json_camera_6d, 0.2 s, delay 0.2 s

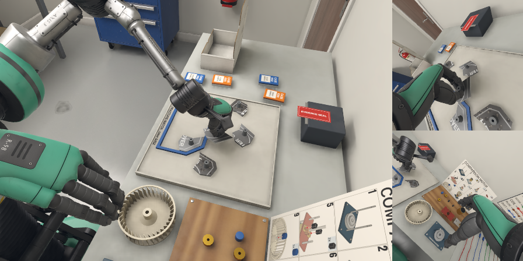R -169 90 367, -2 67 74, 100 3 0, 96, tips 15 -12 123, 21 106 124, 4 106 125, -13 107 122, -28 104 102. L 65 0 771, 0 64 76, -70 55 -46, 7, tips 15 -34 124, 24 -55 126, 6 -57 125, -10 -41 61, -21 -40 55. Base. Camera 653, 2 -66 -75
{"right": {"position": [-0.169, 0.090, 0.367], "rotation": [0.018, -0.744, 0.668, 1.000, 0.026, 0.001], "gripper": 0.096, "thumb": [0.015, -0.012, 0.123], "index": [0.021, 0.106, 0.124], "middle": [0.004, 0.106, 0.125], "ring": [-0.013, 0.107, 0.122], "little": [-0.028, 0.104, 0.102]}, "left": {"position": [0.065, 0.000, 0.771], "rotation": [0.719, 0.531, -0.449, -0.695, 0.550, -0.463], "gripper": 0.007, "thumb": [0.015, -0.034, 0.124], "index": [0.024, -0.055, 0.126], "middle": [0.006, -0.057, 0.125], "ring": [-0.010, -0.041, 0.061], "little": [-0.021, -0.040, 0.055]}, "base": [0.000, 0.000, 0.000]}

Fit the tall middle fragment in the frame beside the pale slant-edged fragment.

{"right": {"position": [-0.169, 0.090, 0.367], "rotation": [0.018, -0.743, 0.669, 1.000, 0.026, 0.001], "gripper": 0.096, "thumb": [0.015, -0.012, 0.123], "index": [0.021, 0.106, 0.124], "middle": [0.004, 0.106, 0.125], "ring": [-0.013, 0.107, 0.122], "little": [-0.028, 0.104, 0.102]}, "left": {"position": [0.022, -0.031, 0.799], "rotation": [0.998, 0.064, -0.014, -0.058, 0.762, -0.645], "gripper": 0.000, "thumb": [0.015, -0.037, 0.124], "index": [0.023, -0.053, 0.125], "middle": [0.006, -0.056, 0.125], "ring": [-0.010, -0.041, 0.060], "little": [-0.021, -0.040, 0.055]}, "base": [0.000, 0.000, 0.000]}
